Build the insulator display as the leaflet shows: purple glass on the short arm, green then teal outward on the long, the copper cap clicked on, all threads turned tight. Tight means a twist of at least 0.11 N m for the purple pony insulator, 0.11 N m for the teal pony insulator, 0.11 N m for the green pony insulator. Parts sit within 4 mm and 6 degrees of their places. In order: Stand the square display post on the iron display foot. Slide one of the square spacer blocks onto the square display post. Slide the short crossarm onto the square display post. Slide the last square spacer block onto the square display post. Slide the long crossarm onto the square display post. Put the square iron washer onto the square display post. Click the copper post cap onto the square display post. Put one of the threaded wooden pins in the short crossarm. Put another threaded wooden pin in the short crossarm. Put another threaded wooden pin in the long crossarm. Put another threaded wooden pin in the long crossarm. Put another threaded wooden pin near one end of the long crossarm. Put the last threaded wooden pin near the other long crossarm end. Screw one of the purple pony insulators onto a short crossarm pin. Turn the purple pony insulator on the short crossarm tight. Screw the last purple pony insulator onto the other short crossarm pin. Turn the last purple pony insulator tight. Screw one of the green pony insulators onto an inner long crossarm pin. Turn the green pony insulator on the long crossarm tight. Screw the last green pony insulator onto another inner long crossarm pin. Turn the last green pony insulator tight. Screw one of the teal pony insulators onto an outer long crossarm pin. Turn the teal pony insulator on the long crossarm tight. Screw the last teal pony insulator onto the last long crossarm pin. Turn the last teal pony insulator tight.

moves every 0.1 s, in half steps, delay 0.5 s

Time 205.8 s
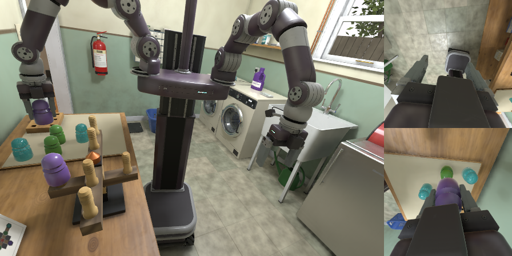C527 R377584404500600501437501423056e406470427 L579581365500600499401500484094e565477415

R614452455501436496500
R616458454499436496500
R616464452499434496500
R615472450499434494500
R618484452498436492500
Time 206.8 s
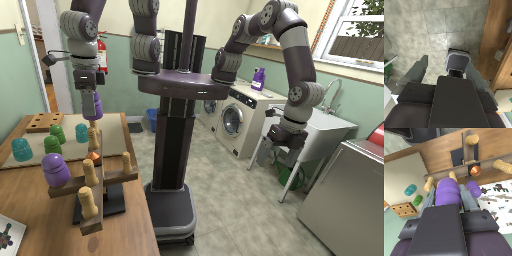C527 R436564380501600504547503412056e445453422 L579581365500600499401500484094e565476415

R519564493495470495500
R504534501495484497500
hold
R501496504
hold
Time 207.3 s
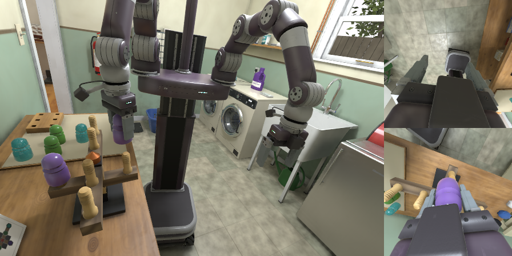C527 R459579370505600504585498447056e454465408 L579581365500600499401500484094e565476415

hold
hold
R498498500
hold
hold
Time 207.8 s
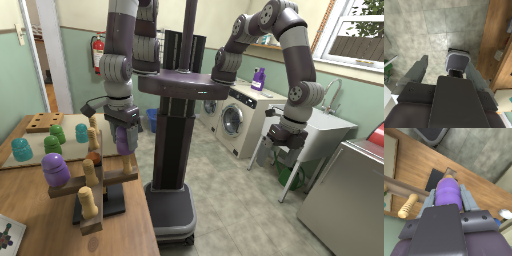C527 R459584370506600503588496453056e454468406 L579581365500600499401500484094e565476415

hold
R501512496
R502530491500500502500
R501538496
R500538500
R501528504
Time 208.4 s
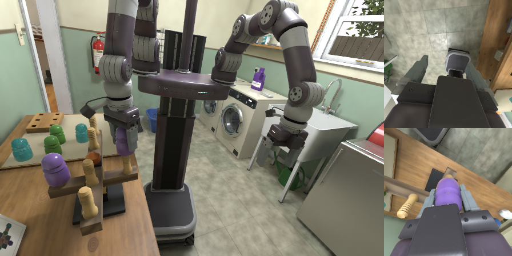C527 R459584370506600503588496453056e454468406 L579581365500600499401500484094e565476415

R501516504
hold
R499500502
hold
hold
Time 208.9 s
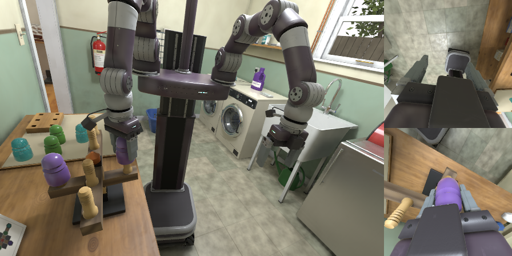C527 R460594368506600503588497453056e455475400 L579581365500600499401500484094e565476415

hold
hold
Re502498491 Le500504498
hold
R499498502499504502500
